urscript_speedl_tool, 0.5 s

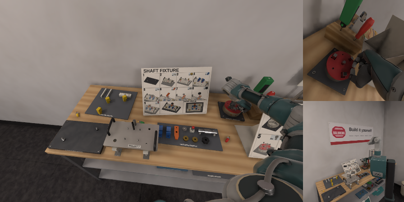R 520 596 476, 6 100 4, 99 -6 -14, 0, tips 18 34 107, 19 53 108, 6 45 63, -10 42 56, -22 41 51. Base. Head -20 47. Camera 662, 0 73 68, 100 0 0

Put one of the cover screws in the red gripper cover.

speedl(in_tool([-0.002, 0.001, 0.006, 0.00, 0.00, 0.00]), a=5)
rq_move(254)
set_thumb([0.000, 0.000, 0.000])
set_index([0.000, 0.000, 0.000])
set_middle([0.000, 0.000, 0.000])
set_ring([0.000, 0.000, 0.000])
set_little([0.000, 0.000, 0.000])
set_base([0.000, 0.000, 0.000])
set_head([0.00, 0.00])
